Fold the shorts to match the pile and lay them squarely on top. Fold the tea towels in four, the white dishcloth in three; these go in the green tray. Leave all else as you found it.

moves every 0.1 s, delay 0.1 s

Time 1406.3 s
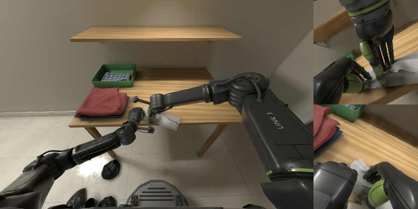C546 R492627355479597489511513599042t515518625i521575625m504575625r488576622l473578609e569548318 L479627356514585551502551414000t516456624i524446627m503455625r487453622l472451610e403605279 E500546

Rr499500500
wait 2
R500501498 L500503499
R500500497
R500500496r500500501
R500500495
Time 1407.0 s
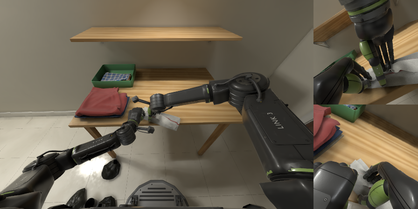C546 R492626354479597489511513598042t515518625i521575625m504576626r487576622l473578609e569548318 L479627356514585551502551414000t516456624i524446627m503455625r487453622l472451610e403605279 E500546

R500500495
R500500494m499500500
R500500493m499499500r501500500
R500501493
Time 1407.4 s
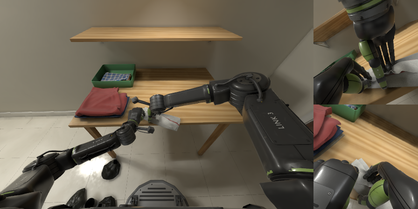C546 R492626352479597489511514598042t515518625i521575625m504576626r487576622l473578609e569547318 L479627356514585551502551414000t516456624i524446627m503455625r487453622l472451610e403605279 E500546

R499501493
R499500492r500500499
R499500491r500499499
R499500492m501499500
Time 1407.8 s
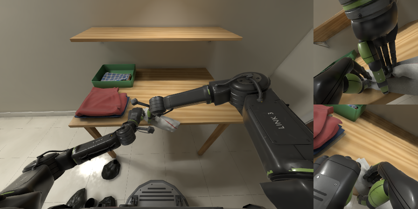C546 R491626349479597489511514598042t515518625i521575625m503575626r488576621l473578609e569547318 L479627356514585551502551414000t516456624i524446627m503455625r487453622l472451610e403605279 E500546

R499500492
R499500493
hold
R500500498r499501501
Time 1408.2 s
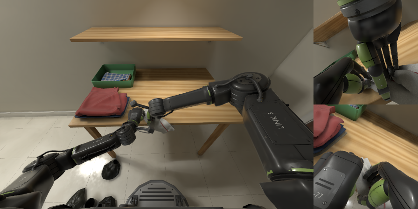C546 R491626347478597489511514598042t515518625i521575625m504575626r488575621l473578609e569547318 L479627356514585551502551414000t516456624i524446627m503455625r487453622l472451610e403605279 E500546

hold
hold
hold
hold
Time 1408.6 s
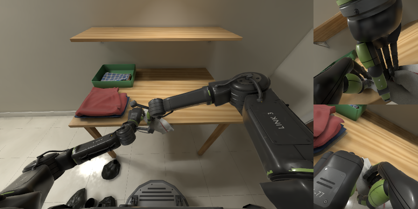C546 R491626347478597489511514598042t515518625i521575625m504575625r487575622l473578609e569547318 L479627356514585551502551414000t516456624i524446627m503455625r487453622l472451610e403605279 E500546

Rr500501500
hold
hold
Rm499500499
R501501501499498500500
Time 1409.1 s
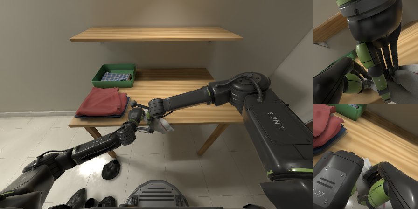C546 R491626347478597489511514598042t515518625i521575625m504575625r488575622l473578609e569547318 L479627356514585551502551414000t516456624i524446627m503455625r487453622l472451610e403605279 E500546

R502501502500496500500
R503501503500496500500r500502500
R503502504500496500500m500500501
R503502504500497500500r500504501
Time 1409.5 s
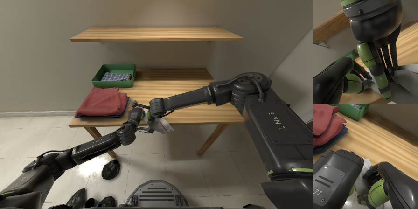C546 R491627348479597487505514599042t515518625i521575625m503574624r488574621l473578609e570547318 L479627356514585551502551414000t516456624i524446627m503455625r487453622l472451610e403605279 E500546

R503501504500497501500
R503502504500496501500m500503501r499505501
R502502504500496500500r499505501
R502502504499496500500
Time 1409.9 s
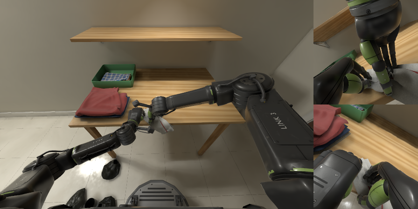C546 R492627350480597487500514599041t515518625i521575625m504573625r488574621l473578609e572547318 L479627356514585551502551414000t516456624i524446627m503455625r487453622l472451610e403605279 E500546

R502503504499496500500m500503501r499506502
R502503504500496500500m501504502
R503502504500496500500
R503503505499497500500r500507501
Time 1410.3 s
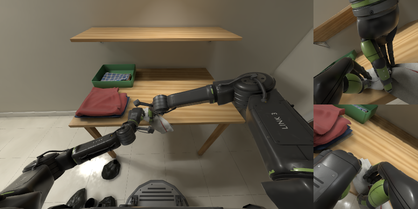C546 R492627351481597486494513599041t515518625i521575625m504574625r487574621l473578609e572547318 L479627356514585551502551414000t516456624i524446627m503455625r487453622l472451610e403605279 E500546

R502503505499497500500r500507501
R502503504500496500500m500504501
R502503504500496501500
R502502505499496501500m499504501
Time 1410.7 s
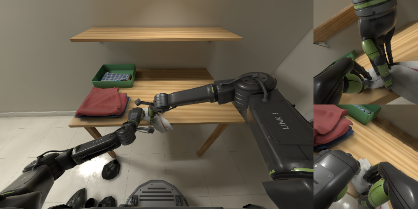C546 R493627353482597485488513598042t515518625i521575625m505575625r488576622l473578609e573547318 L479627356514585551503551414000t516456624i524446627m503455625r487453622l472451610e403605279 E500546

R501502505499496500500r499506501
R500503504499496500500
R500503504499496500500
R500502504500496500500
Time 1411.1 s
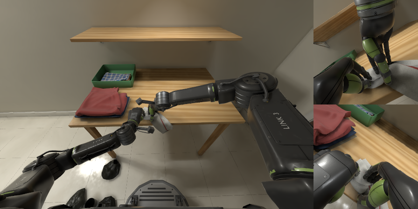C546 R493627355483597483483514597042t515518625i521575625m504575625r488576622l473578609e573547318 L479627356514585551503551414000t516456624i524446627m503455625r487453622l472451610e403605279 E500546

R500502504500496500500r499505501
R500502504499497501500
R500502503499497501500
hold
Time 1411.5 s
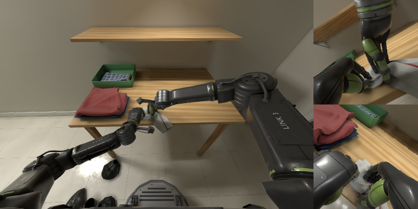C546 R492627356483597482477514596042t515518625i521575625m504576626r487577622l473578609e573547318 L479627356514585551503551414000t516456624i524446627m503455625r487453622l472451610e403605279 E500546

Rr499504501
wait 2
R501502501m500502500 L500503501
R501502503500501500500 L500503502
R501502504500502500500r500503500 L500502504
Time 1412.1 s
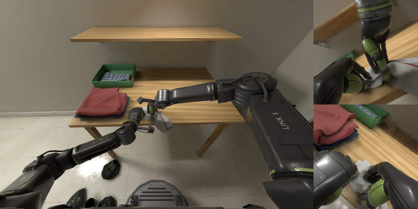C546 R492627357483597483477513596042t515518625i521575625m504576625r487577622l473578609e573547318 L479627357514585551502551414000t516456624i524446627m503455625r487453622l472451610e403605279 E500546

R501502505499502500500 L500502505
R501502505499502500500 L500501506
R501502505500502500500m501501501 L500501506
R501502506500502500500r500503501 L501501506
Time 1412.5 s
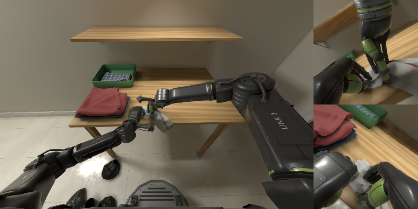C546 R492627359483597483479514597042t515518625i521575625m504576625r487576621l473578609e572547318 L479627359514585550503550414000t516456624i524446627m503455625r487453622l472451610e403605280 E500546

R501502506499502500500 L501500506
R501502506499503500500 L500500507
R501502507500503500500 L500499507
R501502507500503500500m499502501 L500499507
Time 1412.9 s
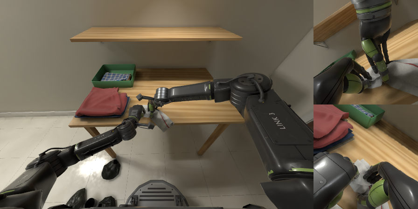C546 R492627362482597483484514598042t515518625i521575625m505575625r488575621l473578609e570548318 L479627362514585550502550414000t516456624i524446627m503455625r487453622l472451610e404604281 E500546

R501502507499503500500r499504501 L500499508
R501502507499503500500m499503501 L500498508
R501503507500503500500 L500498508
R502503508500503500500 L501498508
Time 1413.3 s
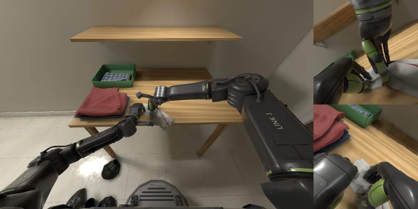C546 R492627365482597484488514598041t515518625i521575625m504574625r488575621l473578609e569549318 L478627366514585550503550414000t516456624i524446627m503455625r487453622l472451610e405604283 E500546

R502502507500503500500 L501499508
R501502507500503500500 L501500508
R501502507499503501500m500504501 L501500508
R502502506499502501500 L501501507
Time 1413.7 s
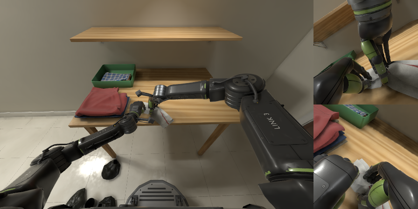C546 R492627368481597485492514599042t515518625i521575625m504575625r487575621l473578609e567549318 L479627369514585550503550414000t516456624i524446627m503455625r487453622l472451610e407603284 E500546

R502502506500502500500 L501502507
R501502505500502500500 L500502507
R501502505499502500500 L500501506
R501502505499502500500 L500501505
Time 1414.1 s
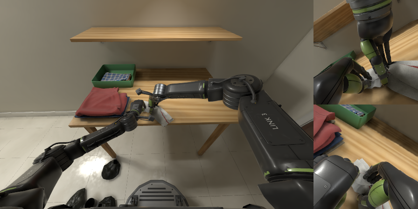C546 R492627371481597485495514599042t515518625i521575625m504575625r487576622l473578609e566550319 L479627373514585550502550414000t516456624i524446627m503455625r487453622l472451610e408603286 E500546

R501502504500502500500 L500500504
R501502503 L500500503
Rr499504501
hold
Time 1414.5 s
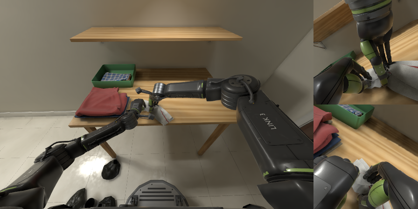C546 R492627372481597486497513599042t515518625i521575625m504576625r487576622l473578609e565550319 L479627374514585550502550414000t516456624i524446627m503455625r487453622l472451610e408603286 E500546

hold
L501501499
L501502499
hold
Rr500504501 L501503500
R502501500 L501504500
hold
R501502500
Rm500501500
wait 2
R502494500
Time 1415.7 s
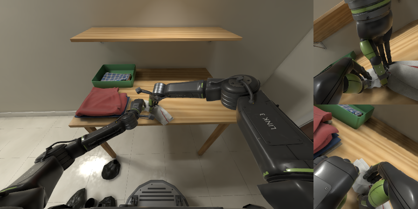C546 R492627372481597486497513599042t515518625i521575625m504576625r488576622l473578609e565550319 L479627374514585551502551414000t516456624i524446627m503455625r487453622l472451610e408603287 E500546

R502487500
R503484500499501501500m500499500r500500499
R504485499499501500500r500497499 L500504499
R507486497499501499500r500497499
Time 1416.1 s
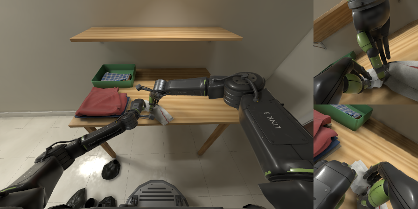C546 R493621372480597485498515599042t515518625i521575625m504576625r487578622l473578609e567547318 L479627374514585551502551414000t516456624i524446627m503455625r487453622l472451610e408603286 E500546

R510486495498502499500m500499500r500498500
R515487493497502499500
R518489490497502498500
R519491488497503498500
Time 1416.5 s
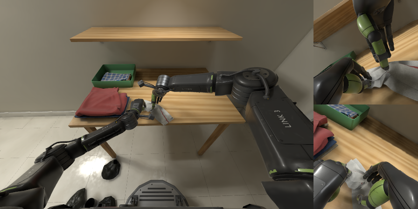C546 R499616369482597482501518598042t515518625i521575625m504575625r487576622l473578609e572542317 L479627374514585551502551414000t516456624i524446627m503455625r487453622l472451610e408603286 E500546

R518494486497503498500
R516497484497503498500
R513499482498503498500
R511501479498503498500
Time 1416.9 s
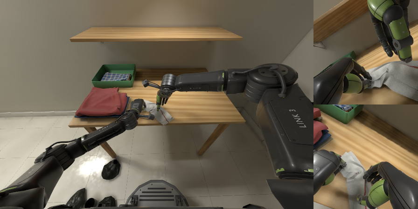C546 R506615362484597480506522597042t515518625i521575625m504575625r487576622l473578609e578539315 L479627374514585551502551414000t516456624i524446627m503455625r487453622l472451610e408603286 E500546

R510501478498503498500
R508502478499503498500
R507503479499503498500
R505503481498502499500
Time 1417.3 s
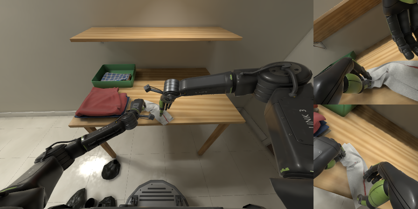C546 R509616352485597479512523597042t515518625i521575625m504575625r487576622l473578609e582538314 L479627374514585551502551414000t516456624i524446627m503455625r487453622l472451610e408603286 E500546

R503503484498502499500
R501506487
R500509490
R500513492
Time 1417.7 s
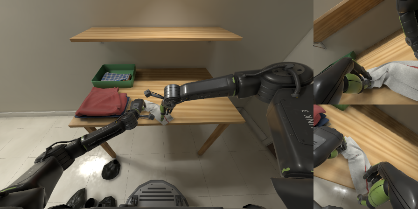C546 R510619347486596478514524596042t515518625i521575625m504575625r487576622l473578609e583539314 L479627374514585551502551414000t516456624i524446627m503455625r487453622l472451610e408603286 E500546

R500514493
R500508496
R500502499
Re499497500
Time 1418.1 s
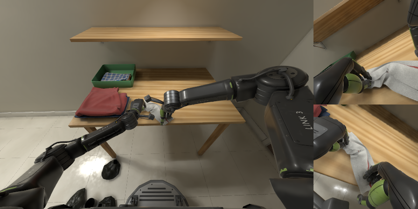C546 R510623345486596477513525596042t515518625i521575625m504575625r487576622l473578609e582541314 L479627374514585551502551414000t516456624i524446627m503455625r487453622l472451610e408603286 E500546

hold
hold
R501501499
R501503499
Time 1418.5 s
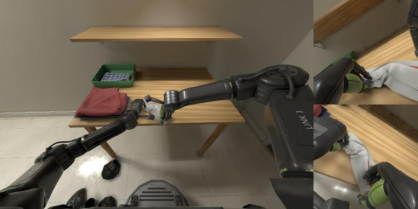C546 R510623345486596477513525596042t515518625i521575625m504575625r487576622l473578609e582540314 L479627374514585551502551414000t516456624i524446627m503455625r487453622l472451610e408603286 E500546

R500505500
R500504500
R500502499
hold
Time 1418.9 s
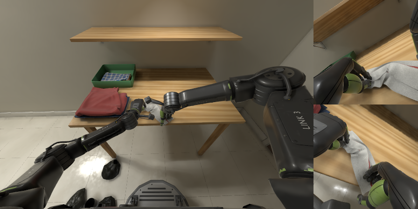C546 R510625345486596477513525596042t515518625i521575625m504575625r487576622l473578609e582541314 L479627374514585551502551414000t516456624i524446627m503455625r487453622l472451610e408603286 E500546

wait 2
R500500500
hold
R500500499
R500500499
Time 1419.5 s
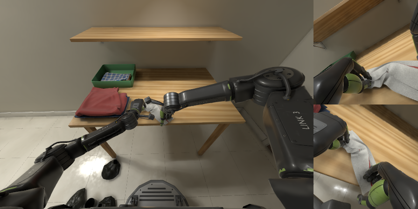C546 R510625345486596477513525596042t515518625i521575625m504575625r487576622l473578609e582542314 L479627374514585551502551414000t516456624i524446627m503455625r487453622l472451610e408603286 E500546

hold
R500500499
R500500499
hold
R500500500
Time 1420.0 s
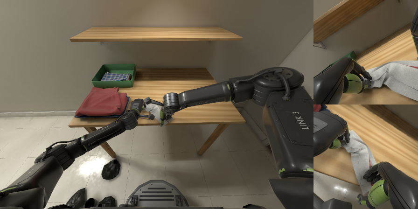C546 R510626345486596477513525596042t515518625i521575625m504575625r487576622l473578609e582542314 L479627374514585551502551414000t516456624i524446627m503455625r487453622l472451610e408603286 E500546

hold
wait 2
R502499499
R505500499500498500500
R508500499500497500500
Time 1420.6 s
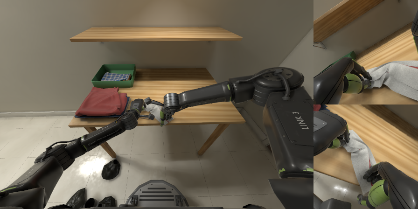C546 R511626345486596477512525596042t515518625i521575625m504575625r487576622l473578609e583542314 L479627374514585551502551414000t516456624i524446627m503455625r487453622l472451610e408603286 E500546

R508500500500497500500
R508501500500496500500
R508501499500496500500
R508501499500496500500
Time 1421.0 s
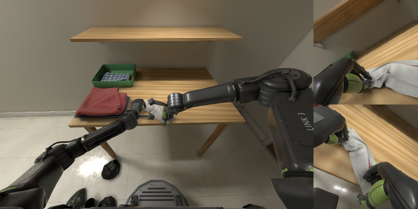C546 R514626345487596477507524597041t515518625i521575625m504574625r487576622l473578609e586542313 L479627374514585551502551414000t516456624i524446627m503455625r487453622l472451610e408603286 E500546

R508501499500496500500m500501500
R509501500500496500500
R509502501500496500500
R509502503500496500500m500502501
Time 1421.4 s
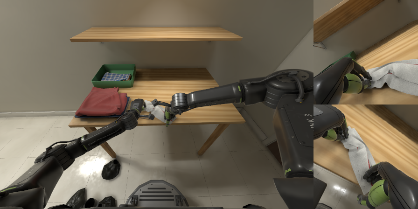C546 R518626345489597476500524597041t515518625i521575625m504574625r488575621l473578609e590542311 L479627374514585551502551414000t516456624i524446627m503455625r487453622l472451610e408603286 E500546

R509501504500496500500
R509502505500496500500m500503501
R509502507500496500500
R509503508500495500500m499504501
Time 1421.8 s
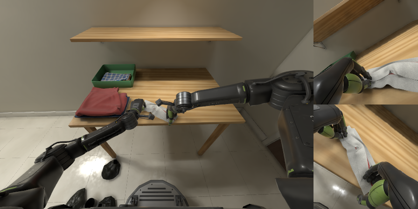C546 R521627348491597476494523597041t515518625i521575625m504573625r488575621l473578609e593542310 L479627374514585551502551414000t516456624i524446627m503455625r487453622l472451610e408603286 E500546

R509503508500495500500r500502500
R509503508500496500500
R509503508500496500500m499505502
R508503508500496500500
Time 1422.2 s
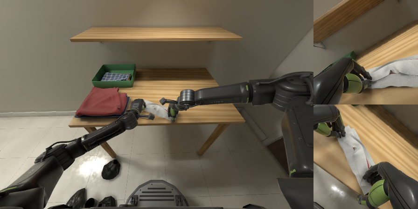C546 R525627352492597477486522597041t515518625i521575625m504573625r488575621l473578609e595542309 L479627374514585551502551414000t516456624i524446627m503455625r487453622l472451610e408603287 E500546

R507503508500496500500m500506502r500502501
R507504509500496500500m500506502
R507504509500496500500i500501501
R506503509500496500500m500507502
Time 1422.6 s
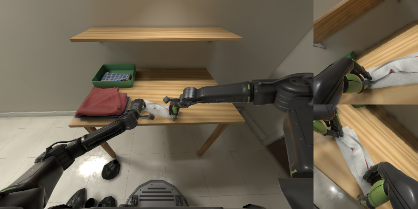C546 R527627356494597477480521596041t515518625i521575625m504573625r488575622l473578609e596543308 L479627374514585551502551414000t516456624i524446627m503455625r487453622l472451610e408603287 E500546

R506504510500496500500
R505504509500496500500r499502500
R505504509499496500500i500502500m499507502
R505503509499497500500
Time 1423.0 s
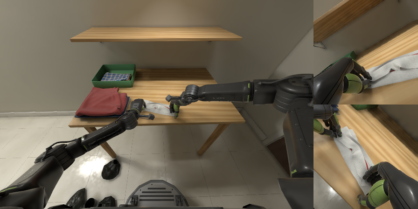C546 R529627360495597478474520594041t515518625i521574626m504574625r487576621l473578609e596543308 L479627374514585551502551414000t516456624i524446627m503455625r487453622l472451610e408603287 E500546

R504503508500497500500m499508502
R504503508500497500500
R503503508500498500500i500501499
R503503508500498500500
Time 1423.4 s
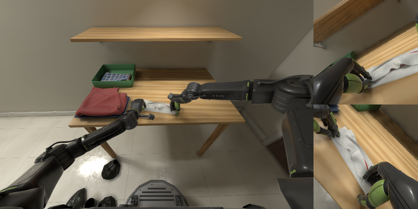C546 R530627364496598478469519593042t515518625i521576626m504575625r487577622l473578609e595544309 L479627374514585551502551414000t516456624i524446627m503455625r487453622l472451610e408603287 E500546

R503503508499498500500
R502503507499498500500i500499500m500507502
R502503507500498500500
R502503507500498500500r500500501
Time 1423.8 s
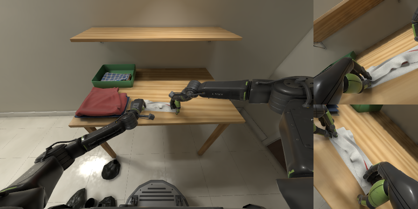C546 R531627367497598479466519592042t515518625i521575625m504575625r487577622l473578609e595545309 L479627374514585551502551414000t516456624i524446627m503455625r487453622l472451610e408603286 E500546

R502503507500497500500
R501503505r500499500
R501503502
hold
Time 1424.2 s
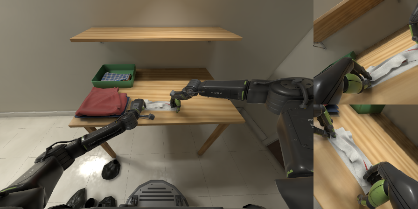C546 R532627370497598479463518591042t515518625i521575625m504575625r487576622l473578609e594546309 L479627374514585551502551414000t516456624i524446627m503455625r487453622l472451610e408603286 E500546

hold
R500501499
R500500499
R500500500
hold
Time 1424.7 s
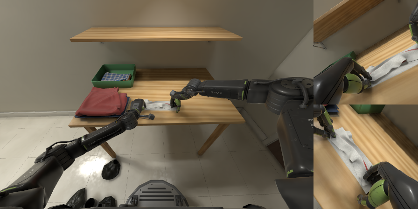C546 R532627370497598479464519591043t515518625i521575625m504578626r487576622l473578609e594546309 L479627374514585551502551414000t516456624i524446627m503455625r487453622l472451610e408603286 E500546

R500501499m499504501
Rm499503501
Rm499502501
hold
Rm500501501
R502501499499501500500
R504501499499503500500m500500501
R505501499499504500500m500499500
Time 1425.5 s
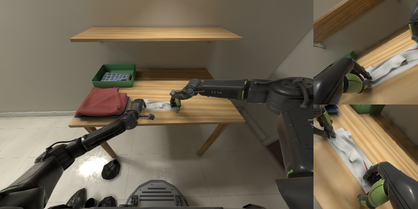C546 R532626370497598479464519592043t515518625i521575625m504578626r487576622l473578609e594546309 L479627374514585551502551414000t516456624i524446627m503455625r487453622l472451610e408603286 E500546

R506501499499504500500
R507501499500504500500
R506501499500504500500m499499500
R505501499499504500500
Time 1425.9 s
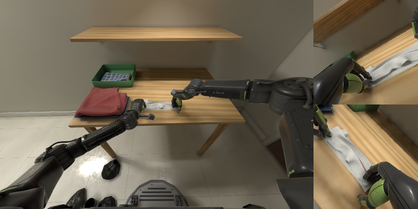C546 R535626370495598479469518593042t515518625i521575625m504576626r487576622l473578609e596546308 L479627374514585551502551414000t516456624i524446627m503455625r487453622l472451610e408603286 E500546

R505501499499504499500m499499500
hold
hold
Rm500501500
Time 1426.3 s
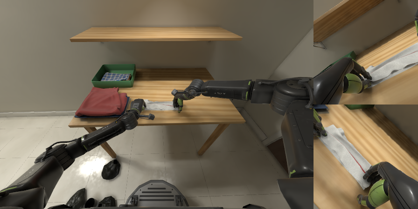C546 R536627369495598479473519594041t515518625i521575625m504575625r487576622l473578609e596545308 L479627374514585551502551414000t516456624i524446627m503455625r487453622l472451610e408603286 E500546

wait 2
Rm500501500 L500503499499497500500
L500503499499495500500
L499503499500495500500
L499503499500494500500
